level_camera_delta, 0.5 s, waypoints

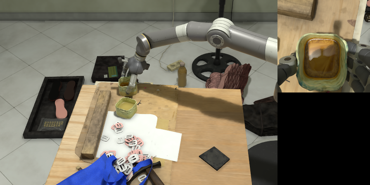R -140 1238 1523, -39 92 -1, -2 0 100, 81, tips 0 -56 176, 30 47 178, 0 48 178, -30 46 178. Camera 1289, -4 65 76, 100 7 0

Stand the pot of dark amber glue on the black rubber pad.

R500486500500500500483t500513499i500494499m500493499r500493499
